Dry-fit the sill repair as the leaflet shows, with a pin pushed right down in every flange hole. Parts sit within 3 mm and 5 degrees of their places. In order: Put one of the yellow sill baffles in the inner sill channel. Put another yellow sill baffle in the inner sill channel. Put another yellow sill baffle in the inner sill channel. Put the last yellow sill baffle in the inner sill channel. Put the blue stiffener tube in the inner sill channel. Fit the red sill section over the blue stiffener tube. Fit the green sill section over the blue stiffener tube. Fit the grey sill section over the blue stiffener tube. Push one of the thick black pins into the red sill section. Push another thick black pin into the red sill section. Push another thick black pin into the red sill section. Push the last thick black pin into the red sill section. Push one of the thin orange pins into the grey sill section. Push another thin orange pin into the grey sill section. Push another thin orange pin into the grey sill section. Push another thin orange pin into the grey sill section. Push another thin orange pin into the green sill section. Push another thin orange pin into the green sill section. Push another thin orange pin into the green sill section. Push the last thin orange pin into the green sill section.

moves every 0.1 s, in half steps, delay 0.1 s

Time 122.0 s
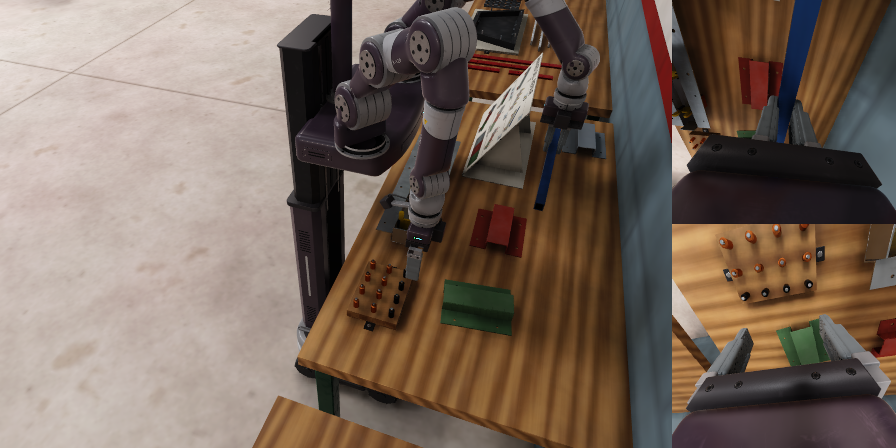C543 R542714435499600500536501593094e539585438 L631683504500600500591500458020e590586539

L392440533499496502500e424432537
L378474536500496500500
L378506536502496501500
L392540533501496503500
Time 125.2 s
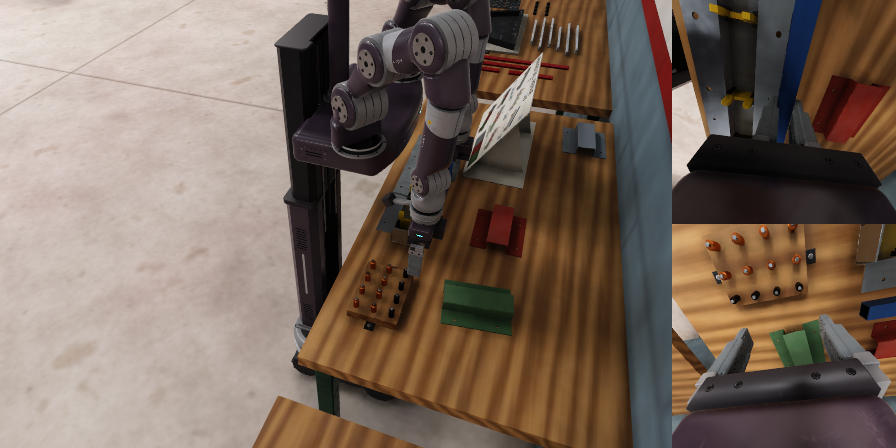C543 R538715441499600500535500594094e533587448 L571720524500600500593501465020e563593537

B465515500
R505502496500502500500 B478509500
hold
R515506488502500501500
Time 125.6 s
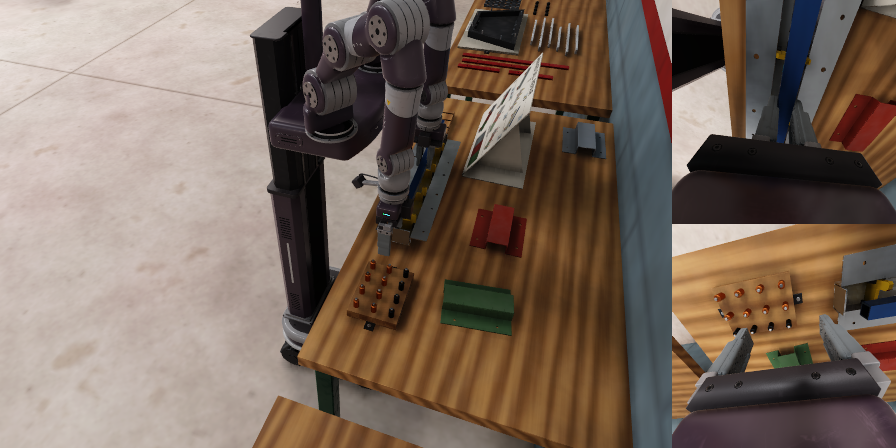C543 R525713454501600499536501593094e525587456 L559719537501600499593499464020e555594544

hold
hold
hold
hold
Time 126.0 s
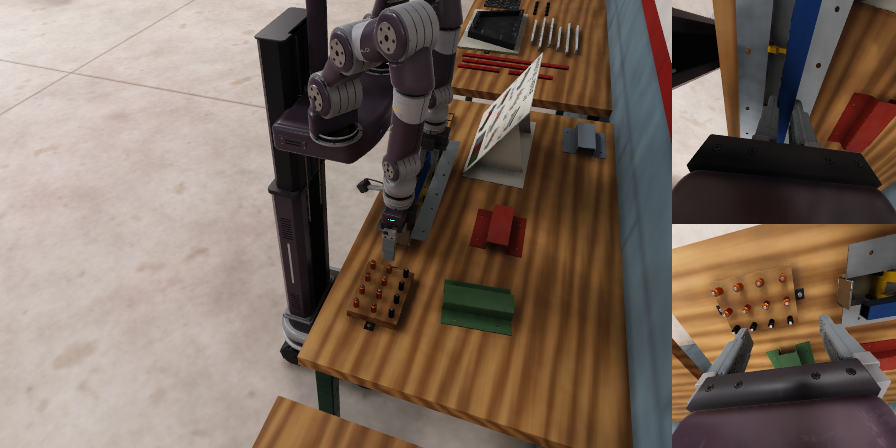C543 R528715451500600500536500593094e525587456 L561720534500600500593500464020e555593544

hold
hold
hold
hold
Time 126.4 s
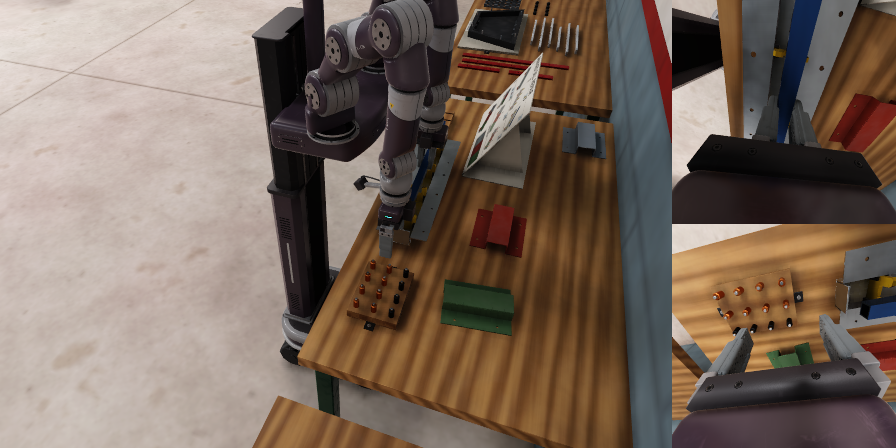C543 R527714452500600500536500593094e525587456 L560720535500600500593500464020e555594544

hold
hold
hold
hold
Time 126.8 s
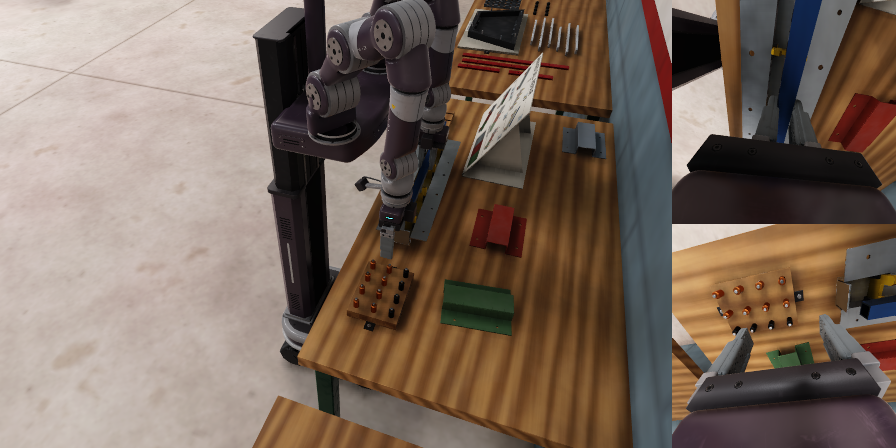C543 R527714452500600500536500593094e525587456 L560720535500600500593500464020e555594544

hold
L497518505
L492536509
L493528507
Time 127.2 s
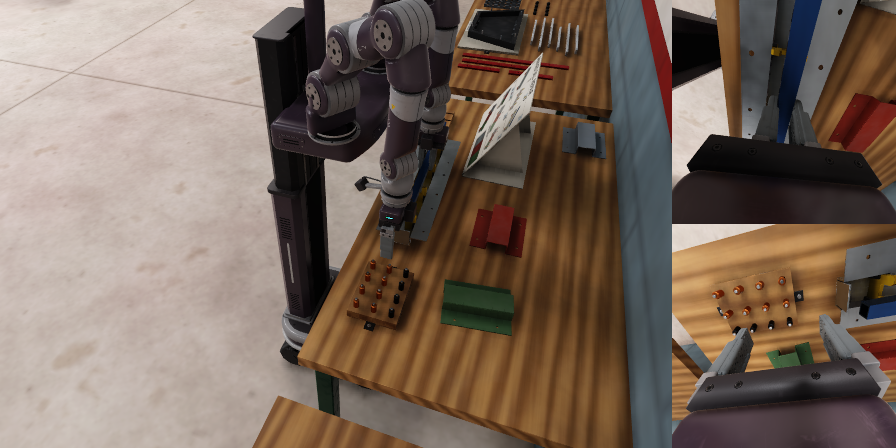C543 R527714452500600500536500593094e525587456 L560722535500600500593500464020e556595543

Re499500502 L497512505e509514486
L498510503
L498514503
L499518502
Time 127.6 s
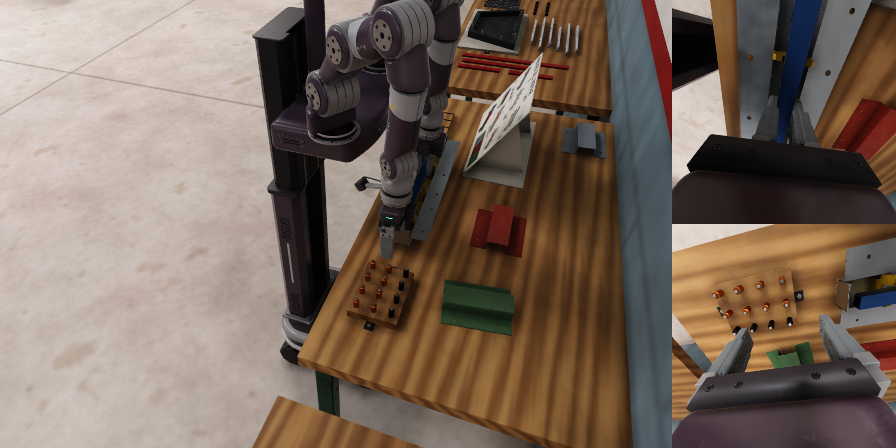C543 R527714451500600500536500593094e525587456 L560727535500600500593500464020e558601539

L499520502
L499522502
L498520503
L500510504
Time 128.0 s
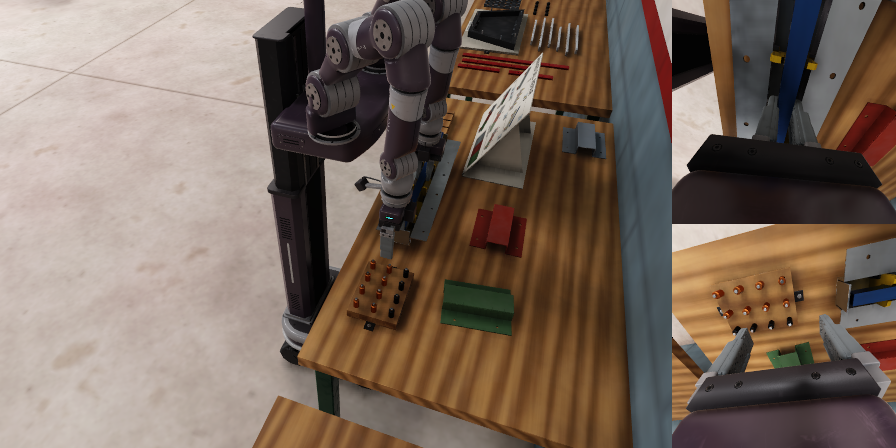C543 R527714452500600500536500593094e525587456 L560732535500600500593500464020e558604537

L500504504
hold
hold
L500504504500500500512
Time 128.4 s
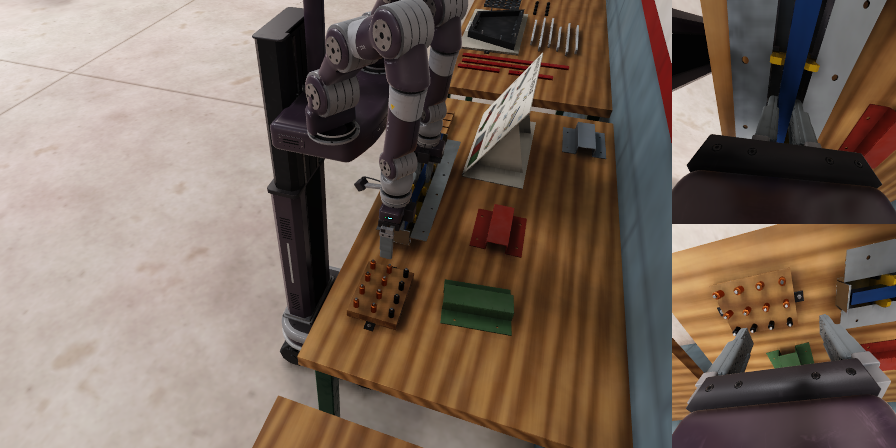C543 R527714452500600500536500593094e525587456 L560733535500600500593500464020e559605537

hold
hold
hold
R506500499 L499488502
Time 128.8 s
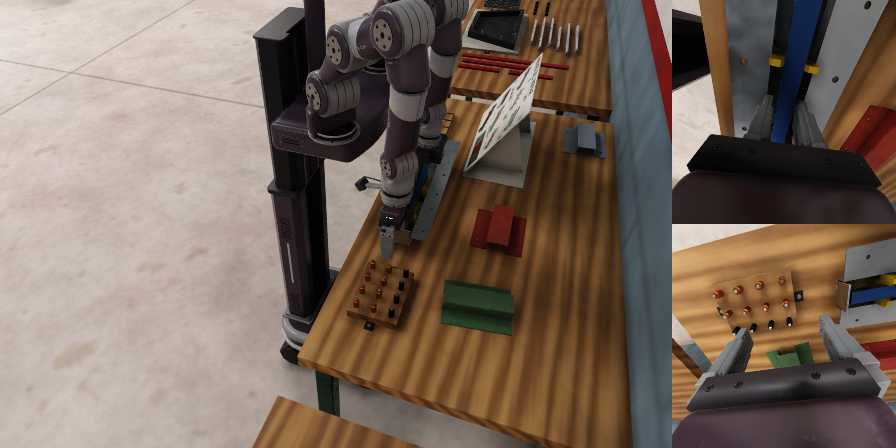C543 R527714452500600500536500593094e525587456 L560733536500600500593500464032e559606537

R527508491500498500500 L500464500
R555518480500496500497 L514442490500500500508
R585528466500494500500 L542430467
R603536456500492500500 L571434443500500500513
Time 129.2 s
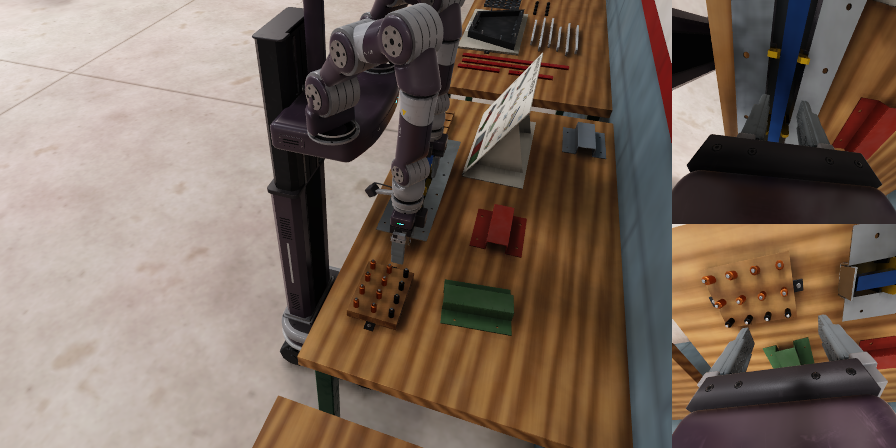C543 R536718448500600500534500594091e529590456 L562725534500600500593500464040e558600540

R613538453498492499500 L592458425
R615538452498492499496 L603480416500500500512
R615538452499492497500 L605494415
R609538455499492497500 L604500417500500500513
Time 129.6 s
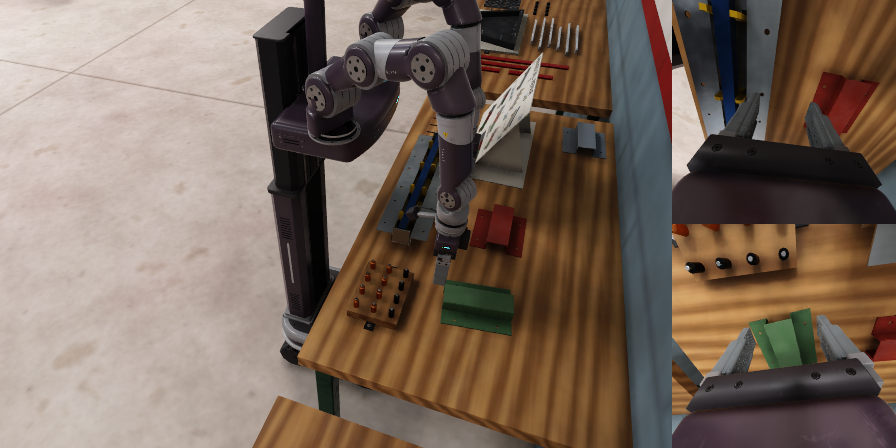C543 R559726437499600500528500596087e542601455 L582717517499600500593500464065e563595542

R593532462499492497500 L602506417
R573528470498494499500 L594516422499500497507
R548528480 L574532438
R525524490499498497497 L554548456
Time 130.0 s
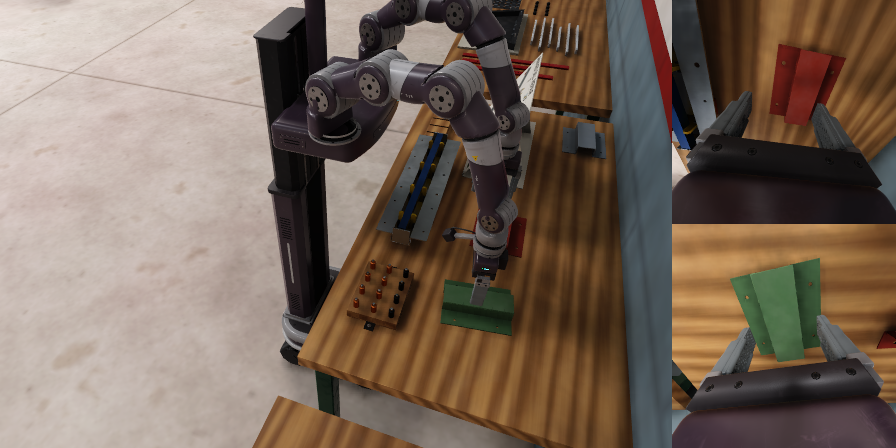C543 R578734429499600500524500597087e551615454 L603720500499600501593501464085e572608537

R508512498499500497497 L536560473
L521562485
L508558495
L502544501
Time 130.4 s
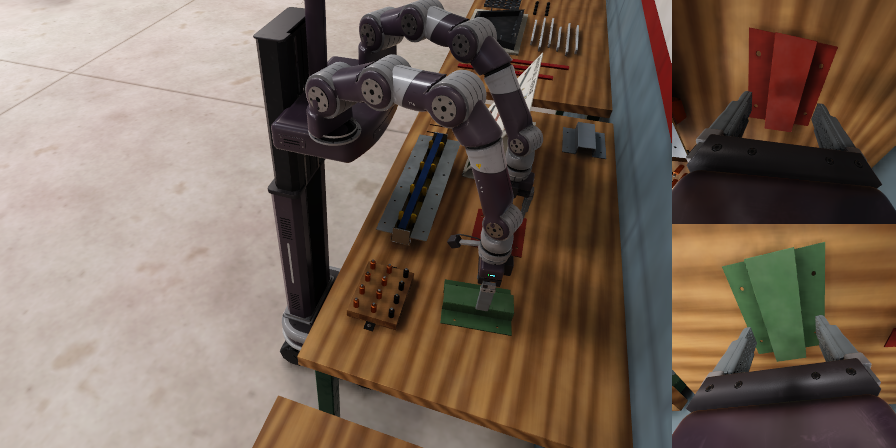C543 R580737428500600500524500597084e552620453 L610732494499600501593501464085e577624533

R499498502 L499524502
hold
hold
hold
L498498503
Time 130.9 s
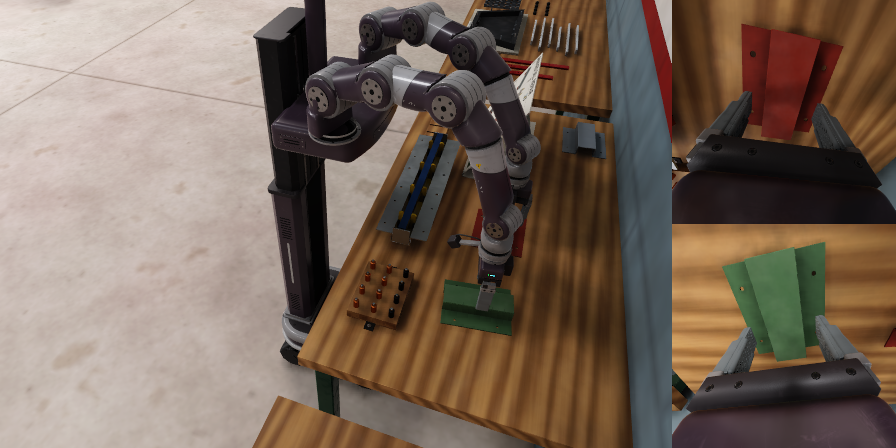C543 R580737428500600500524500597084e552620453 L610737494500600500593500464085e578630532

hold
hold
L498522503
L498544503500500500487
L498542503
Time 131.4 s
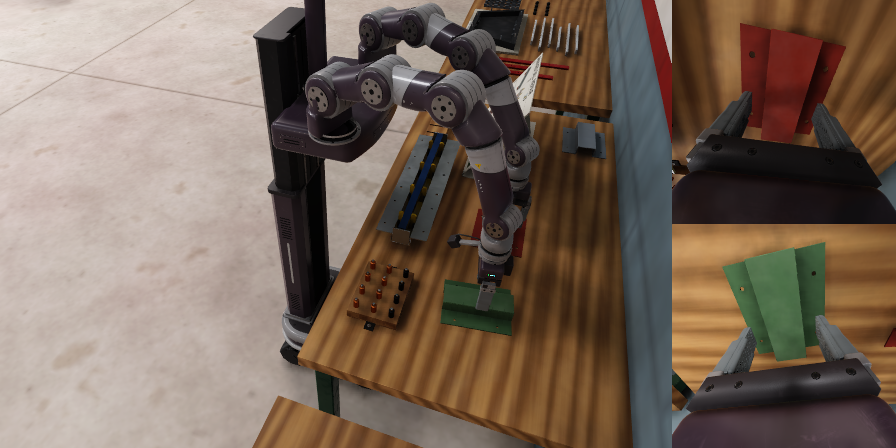C543 R580737428500600500524500597084e552620453 L609740494500600500593500464085e578631532

L500524504
L498510503
L498502503498500499460
L499498502498500499460
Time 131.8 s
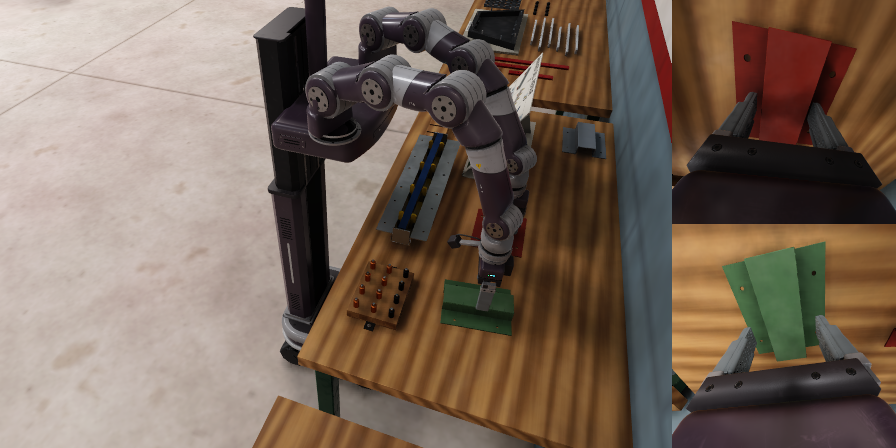C543 R580737428500600500524500597084e552620453 L610745494500600500593500464059e578637531

L499498502500500500490
L499498502500500500490
L498494503500500500490
L498474503
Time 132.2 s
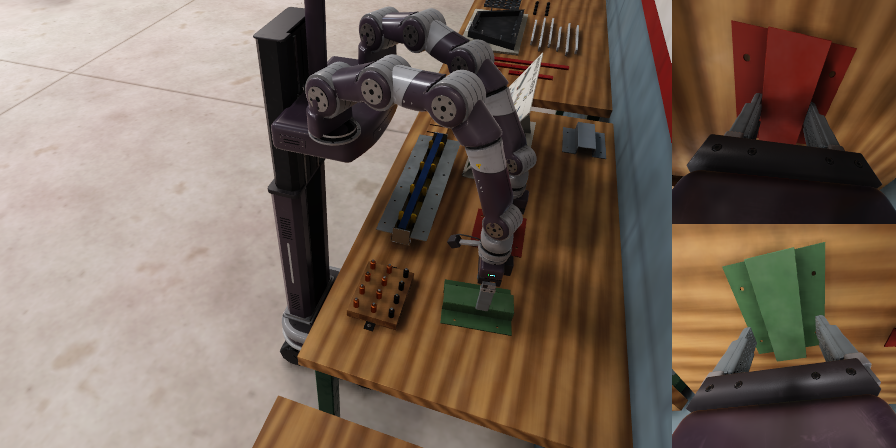C543 R580737428500600500524500597084e552620453 L610745494500600500593500464057e578638531

L498446503
L494412510
L483388523
L463390543
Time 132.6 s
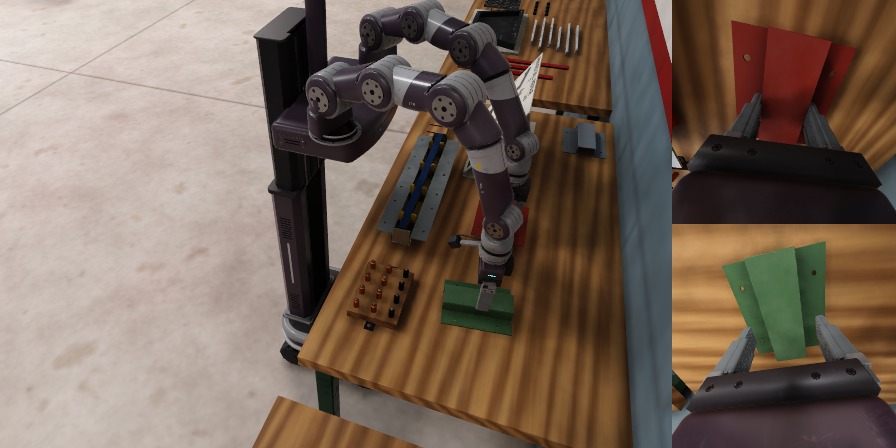C543 R580737428500600500524500597084e552620453 L609732495500600500593500464057e577627532

L445408565
L429442583
L420468594
L416486600501500503500
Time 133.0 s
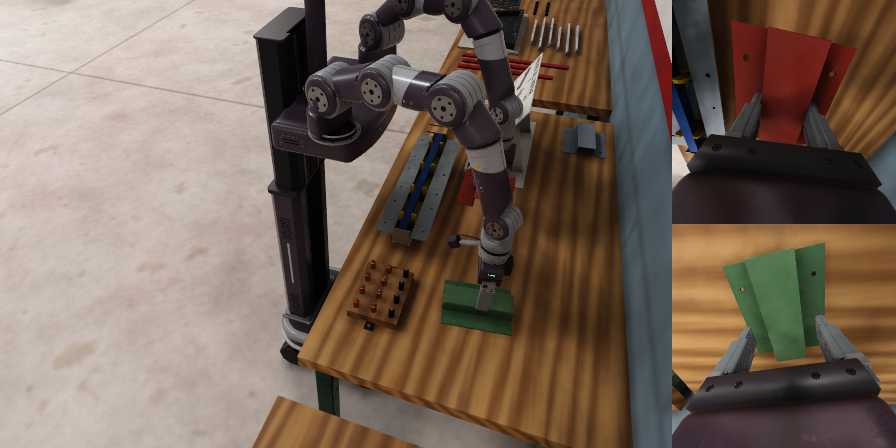C543 R580737428500600500524500597084e552620453 L597716509501600499593499464057e571604540

L417494599
L425498590
L433500576
L449506558
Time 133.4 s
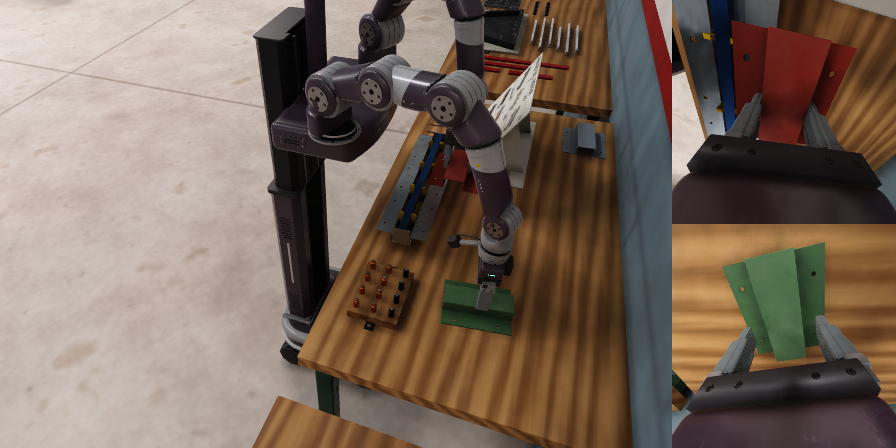C543 R580737428500600500524500597084e552620453 L581716528500600499593499464057e565593547

L468510539
L486506519
hold
hold
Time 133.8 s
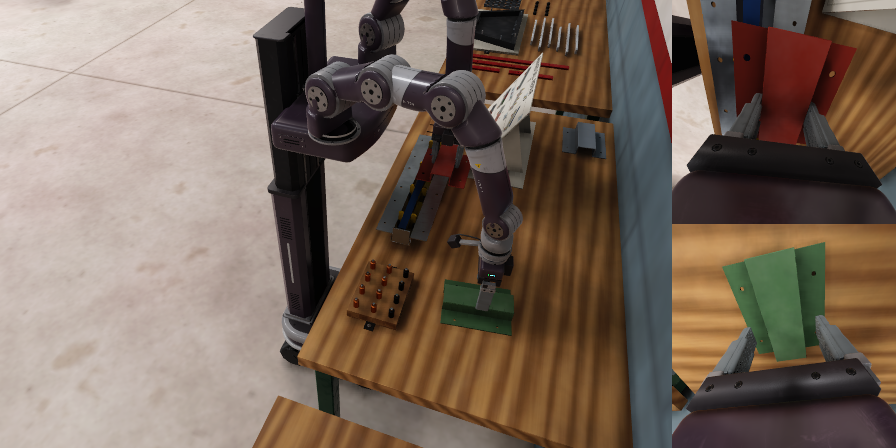C543 R580737428500600500524500597084e552620453 L575718535500600500593500464057e563592549

hold
hold
L467500503
L437504506
L426504505500502500500
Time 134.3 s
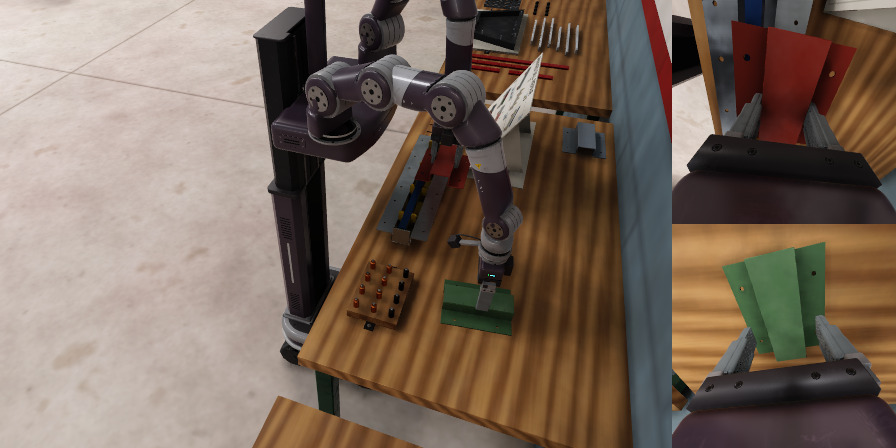C543 R580737428500600500524500597084e552620453 L571718535500600500593500464057e560592547

L433504505
L460506503
L486508503
L499510502
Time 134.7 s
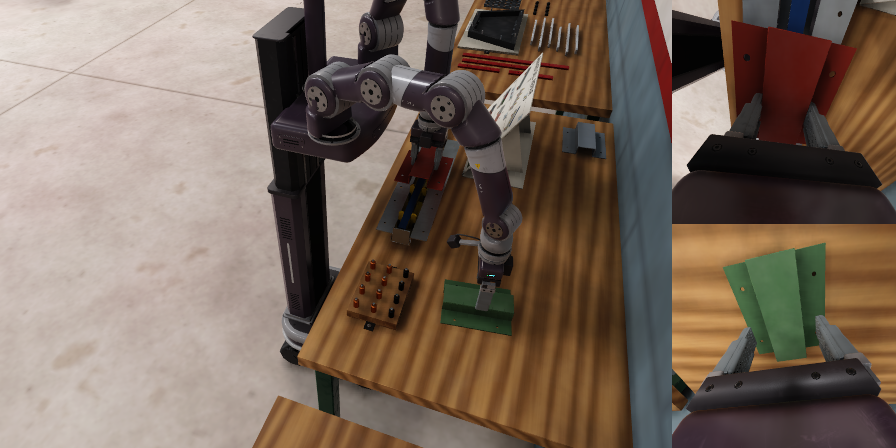C543 R580737428500600500524500597084e552620453 L559720535500600500593500464057e555593544

L501514503
Re501502498 L499522502e499526502
L496528502
L498530503
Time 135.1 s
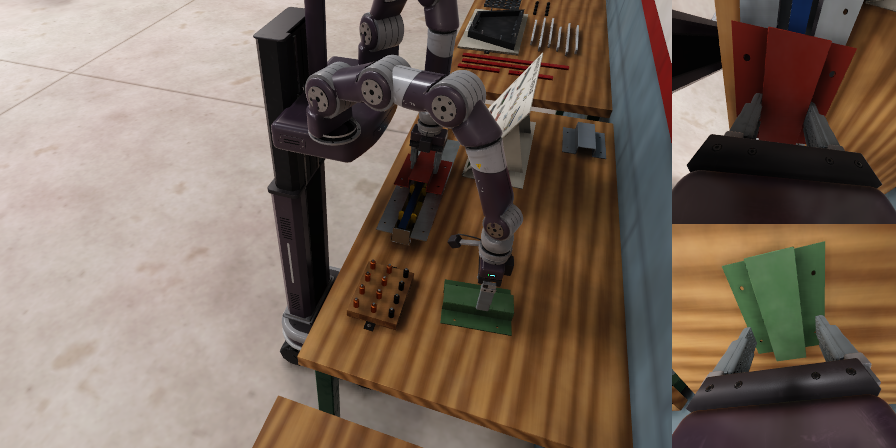C543 R580737428500600500524500597084e552620453 L560724535500600500593500464057e555597544

L499528502
L499516502
hold
hold
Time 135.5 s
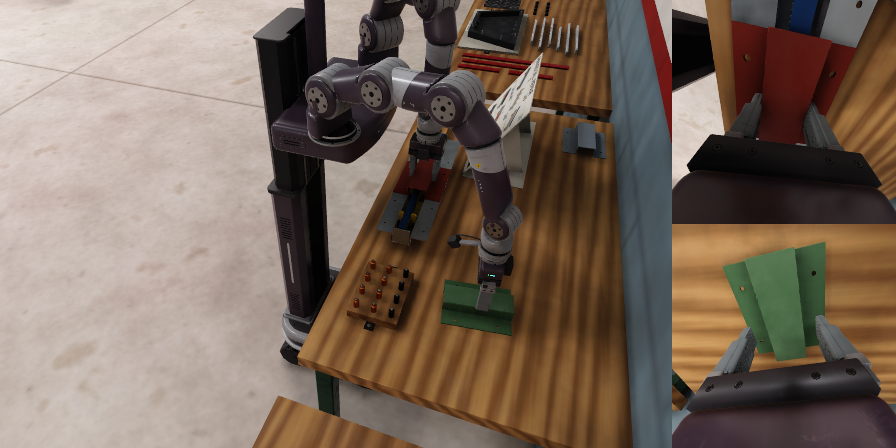C543 R580737428500600500524500597084e552620453 L559730535500600500593500464057e555603543

hold
hold
R493502503
R488510504
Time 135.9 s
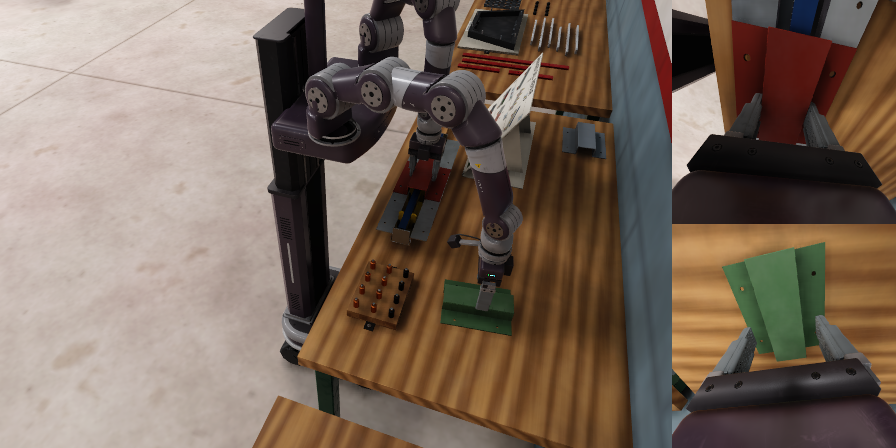C543 R580737428500600500524500597084e552620453 L559730535500600500593500464057e555603543

R490526505
R495538504498498499488
R499534502
R499522502500500500500
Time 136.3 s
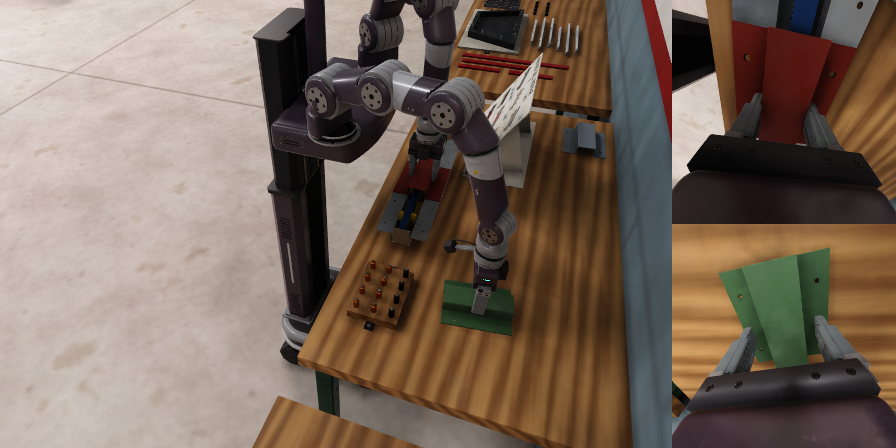C543 R578743429500600500523500597072e553626452 L559730535500600500593500464057e554603544

R499508502
R498500503500500500460 L499500502500500500511
R498496503498500499460
R499498502498500499490
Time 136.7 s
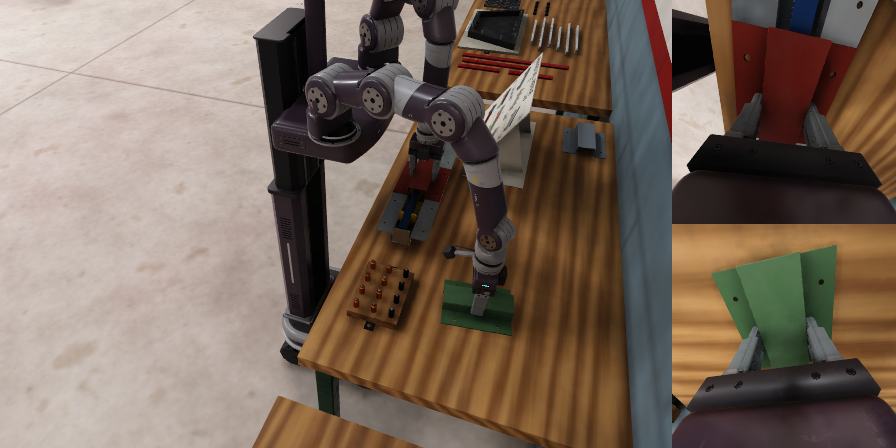C543 R578746429500600500523500597056e553627452 L559730535500600500593500464061e554603544

R499498502500500500490
R499494502500500500490 L501494503
R501470503 L500474504
R500438504e499478502 L503454511500500500505e503456511
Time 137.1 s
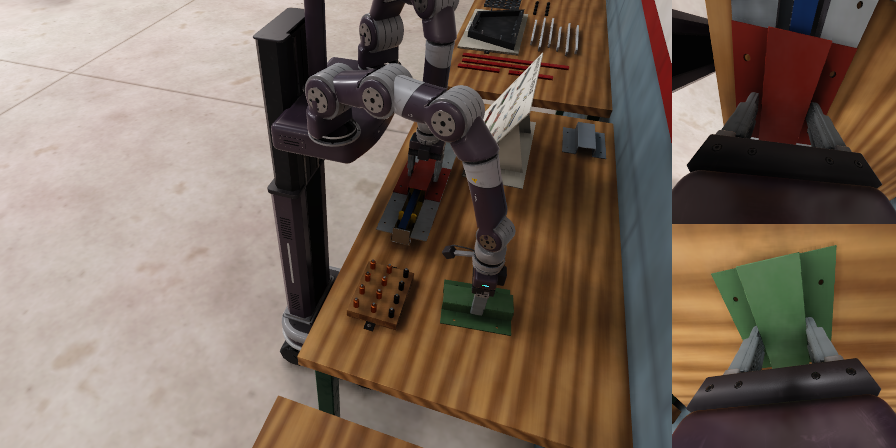C543 R578745429500600500523500597057e553627452 L560729535500600500593500464068e555603544

R495404516e483418520 L512440541e511442535
R488382530498496499500 L526438575500500500514
R481392549500478500500 L534456600e526458583
R475422562502456501500 L534480607500500500517e528480586
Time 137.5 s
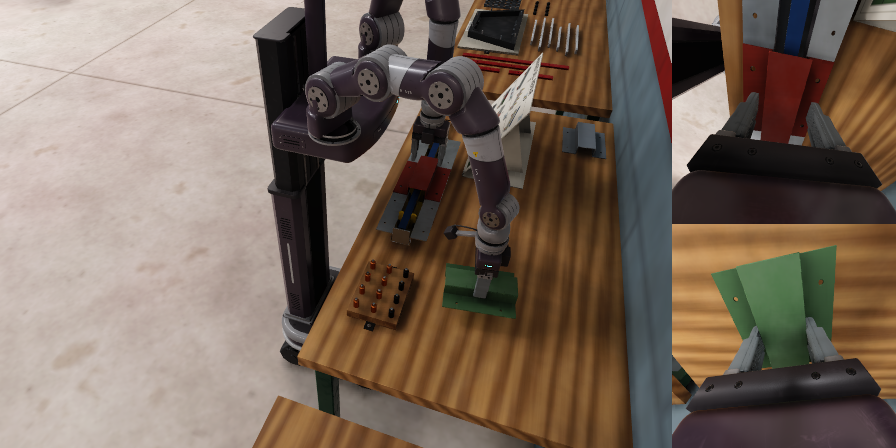C543 R577728431501600499522501598057e550610456 L563718542500600500593500464068e556591552

R471450572502442501500 L527492585e522494570
R470470578499434502500e494470525 L520496555e506498554
R465484586499430502500e501462543 L512496526e495500535
R462492594500428500500e502470546 Le492500516
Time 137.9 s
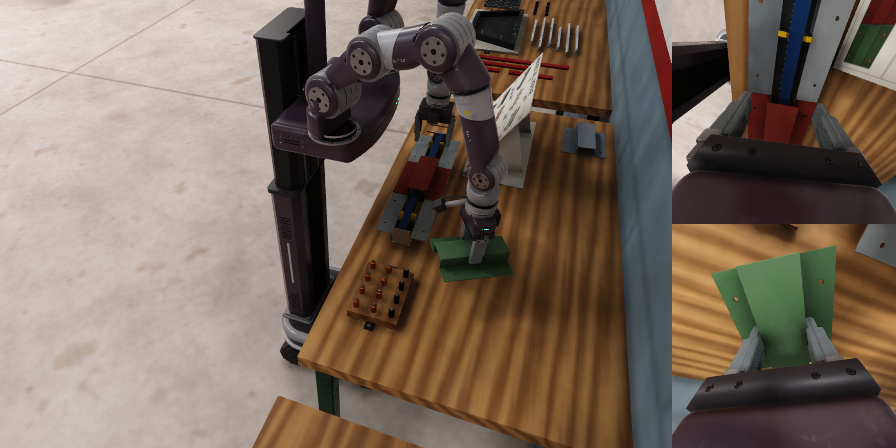C543 R572716446500600500483500599057e546597465 L569715561500600500593500464085e561589566

R459496599500428500500e502476549
R459496599502430501500e506482551
R463498593501430503500e507486549
R467498583499430502500e507490549
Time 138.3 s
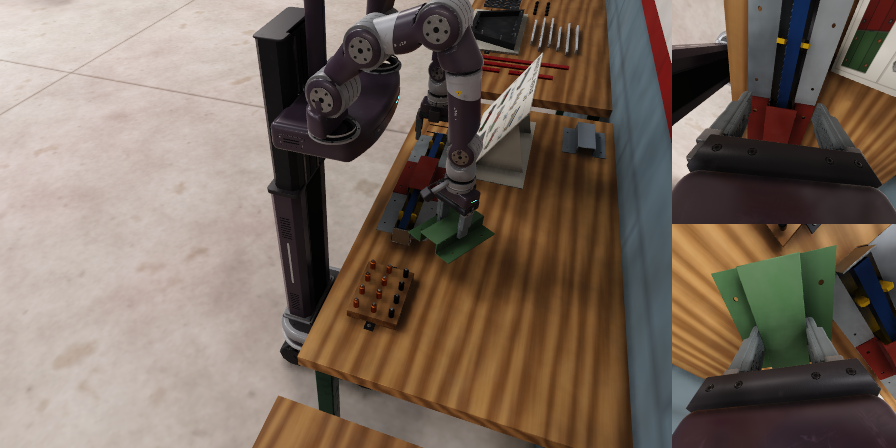C543 R564715466501600500436501576057e547591475 L570715561500600500593500464085e561589568

R472498570500438500500 L499500502
R475500558502450501500
R477506547502470501500
R483510539
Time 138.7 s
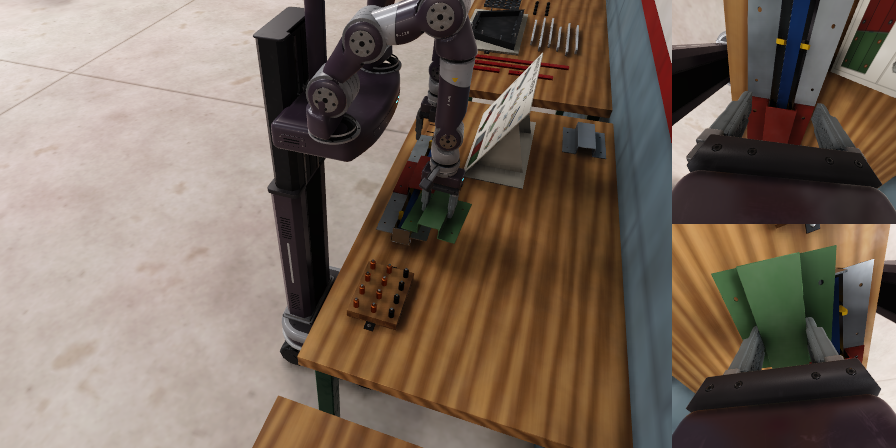C543 R559716481500600500408500540057e548589485 L570715562500600500593500464085e561589568

R487508525500498500500
hold
hold
hold
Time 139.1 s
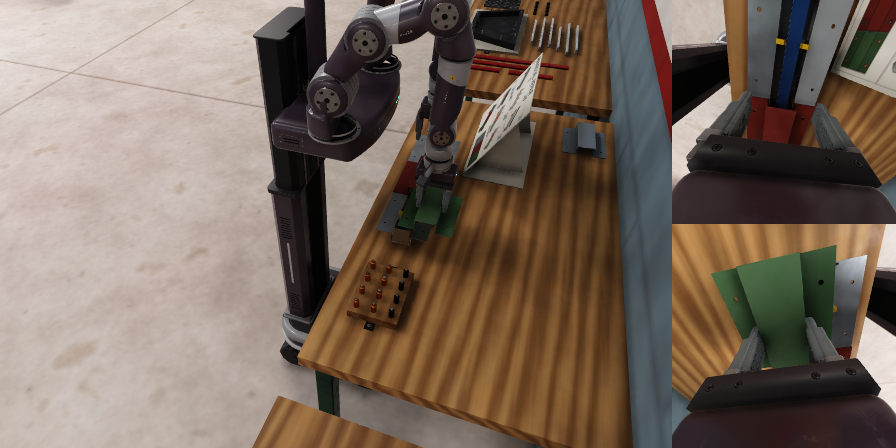C543 R556717486500600500407500536057e550591488 L570715562500600500593500464085e561589568

hold
hold
hold
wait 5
R485500512
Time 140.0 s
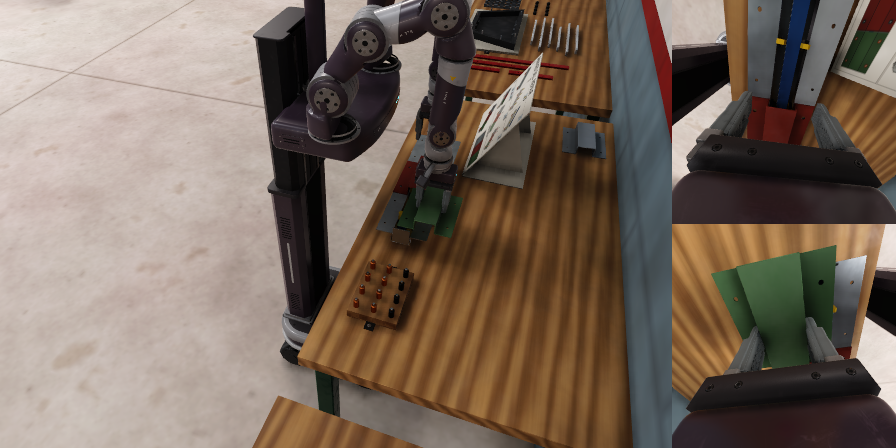C543 R556717486500600500407500536057e550590488 L570715561500600500593500464085e561589568

R468502525
R454502535
R447502540
R454502535
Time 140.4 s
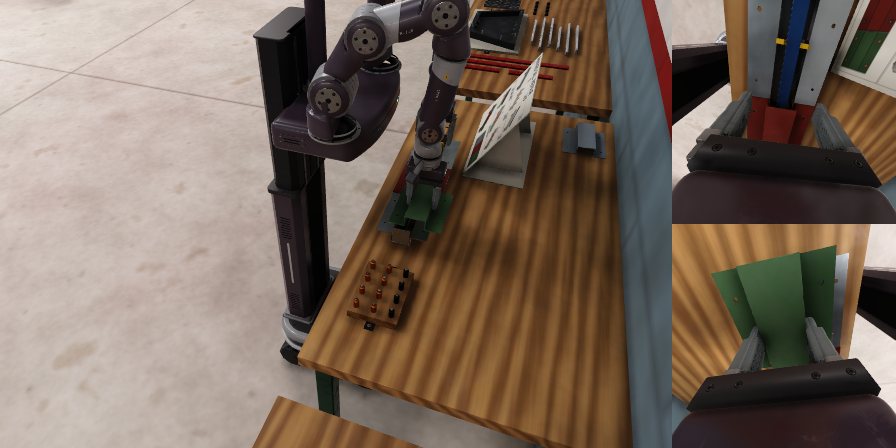C543 R550718492500600500407500536057e550591491 L570715561500600500593500464085e561589568

R465504525
R482506514
R492508505500498500500
R497512501
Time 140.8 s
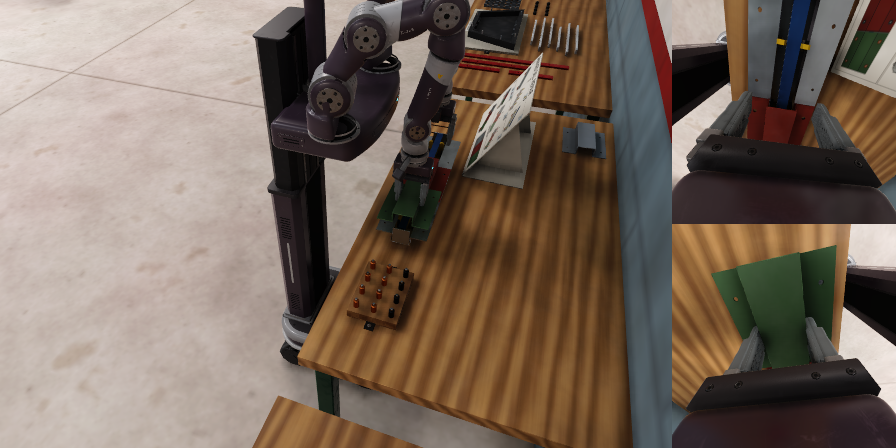C543 R544720496500600500406500535057e552594496 L570715562500600500593500464085e561589568

R497514501
R499520502
R499528502
R497530501
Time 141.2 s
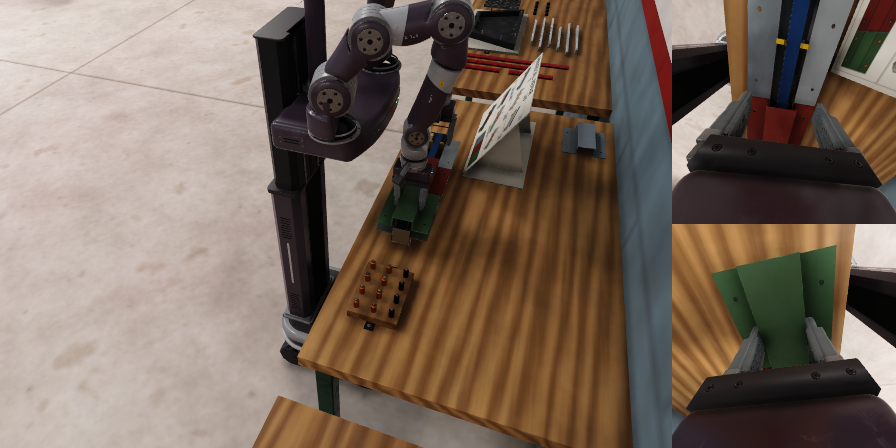C543 R544725496500600500406500535057e554597495 L570715561500600500593500464085e561589568

R498528499
R498516499
hold
hold
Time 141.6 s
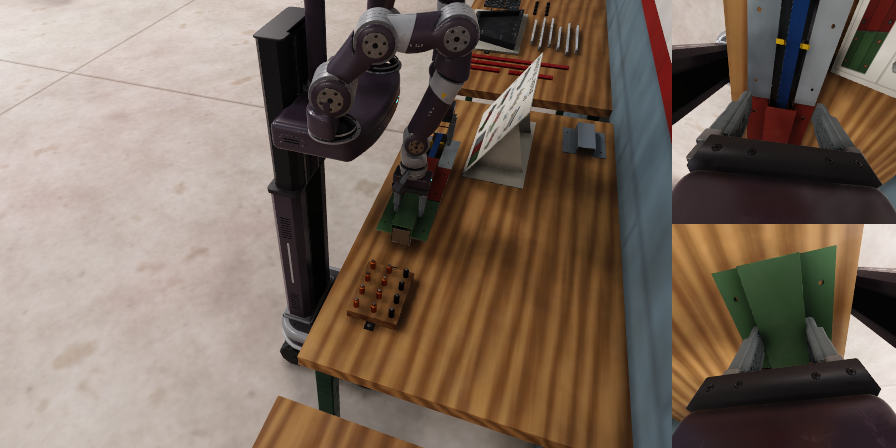C543 R544730496500600500406500535057e557604495 L570715561500600500593500464085e561589568

hold
hold
R499500502498500499511
hold
hold
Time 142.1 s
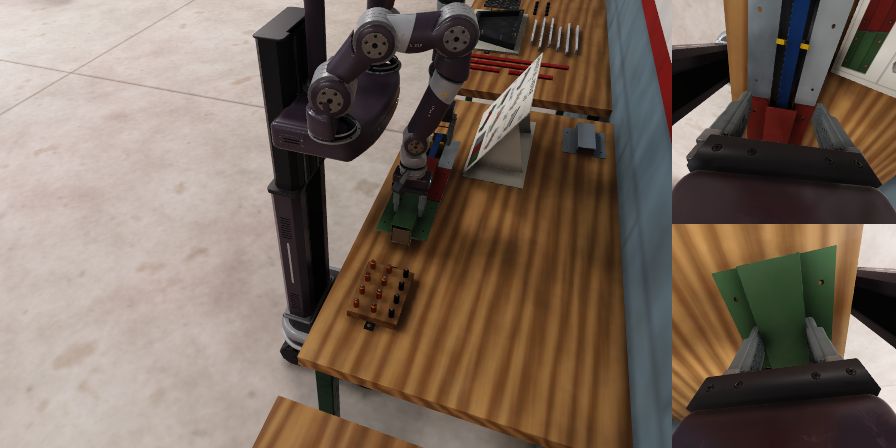C543 R544730496500600500406500535068e558604495 L570715561500600500593500464085e561589568

hold
R497494501 L497494501
R498472499 L497478501e479484515
R497448501 L499458502
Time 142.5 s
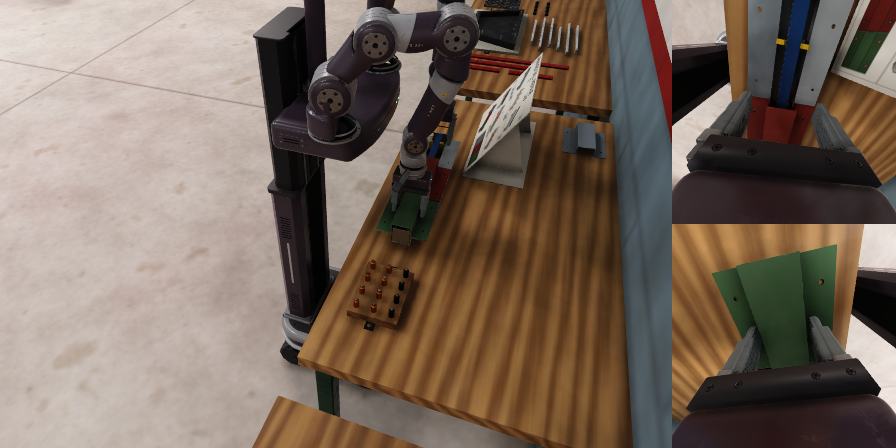C543 R544729496500600500406500535068e557604495 L570715562500600500593500464085e561589568

R496440502 L497432501
R496446502 L497416501
R497466501 L497428501
L499452502
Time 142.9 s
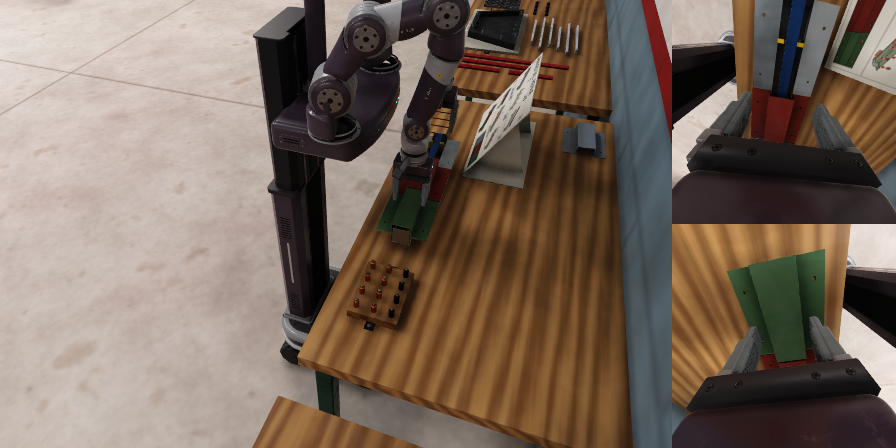C543 R543718496500600499406501535068e550592496 L570702561500600500593500464085e551578575

L500476500
hold
L500498500
hold
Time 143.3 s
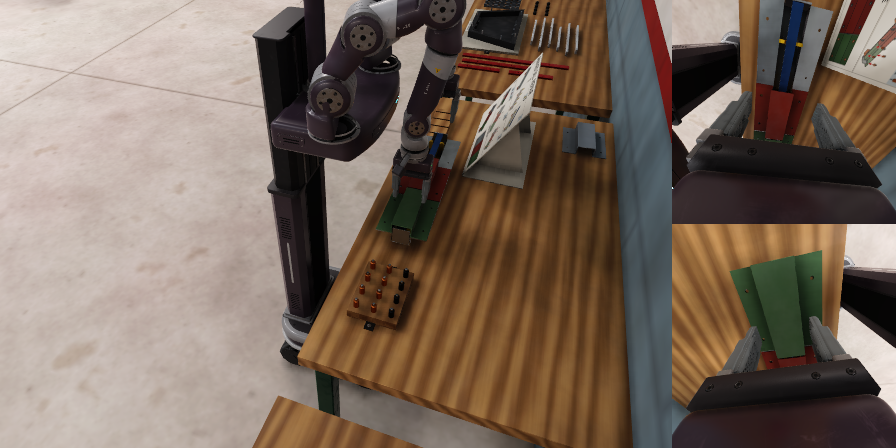C543 R543717496500600499406500535068e549590496 L570695562500600500593500464085e546574578

hold
hold
L498498499
hold
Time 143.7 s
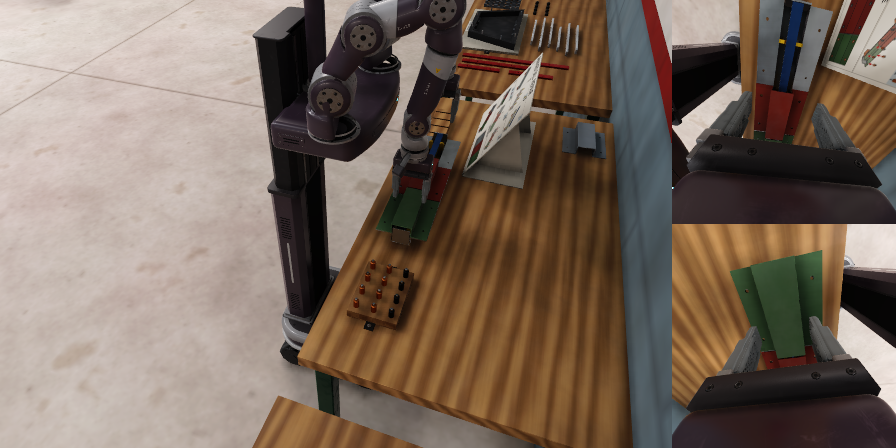C543 R543717496500600499406500535068e549590496 L570695562500600500593500464085e546574578

L498500499
R498498499
hold
hold
B502503500
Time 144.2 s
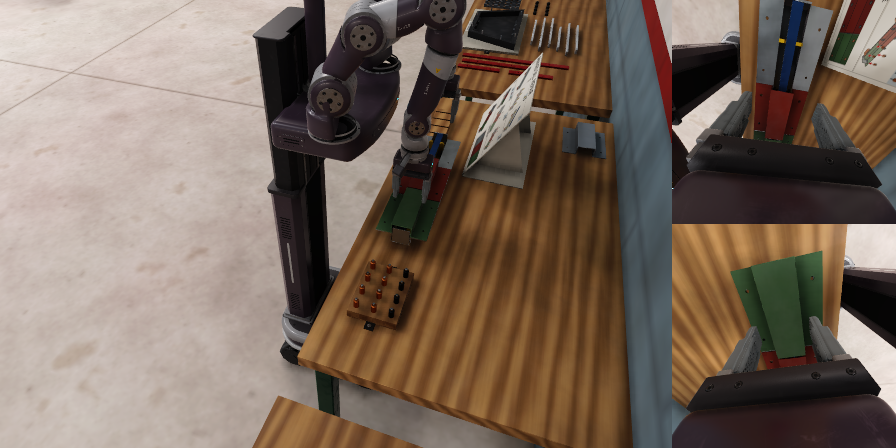C543 R543717496500600499406500535068e549590496 L570695561500600500593500464085e546574578

B507510500
B515521500
B523531500
B530540499
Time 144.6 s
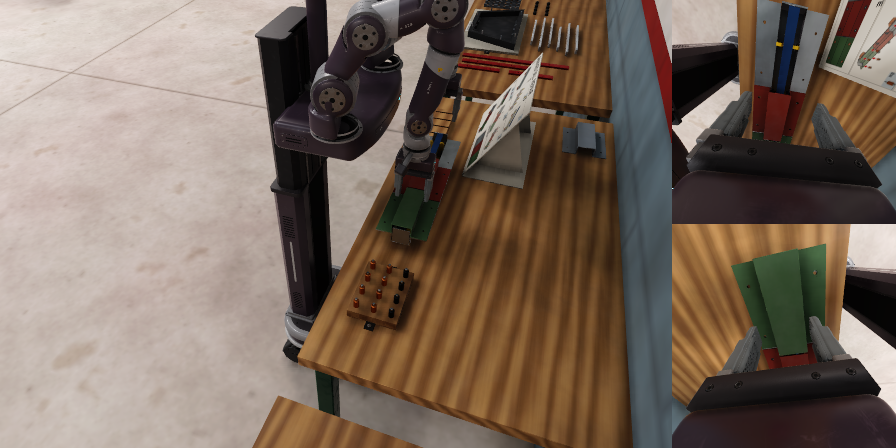C543 R546717498501600500406501535068e553590499 L572695563500600500593500464085e550574581

B535546499
R506500502502500501500 B537550500
B537551500
B536549500
